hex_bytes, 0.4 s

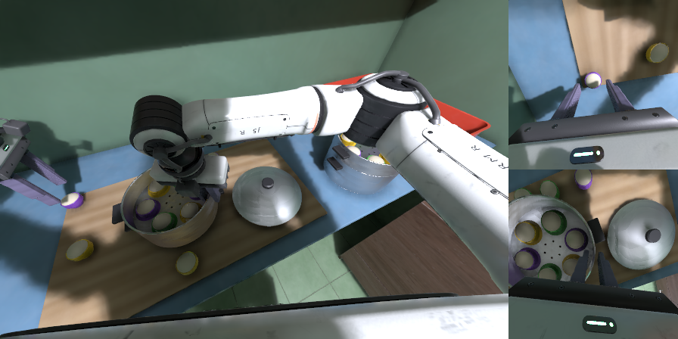R -114 384 231, 1 98 21, 100 0 -6, 23. L -559 403 261, 0 100 0, 41 0 -91, 62. Base. Head -4 50. Camera 489, 0 77 64, 100 0 0

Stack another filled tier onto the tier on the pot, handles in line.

7E67FE884800800800DF0800800800800800800832800800800800800
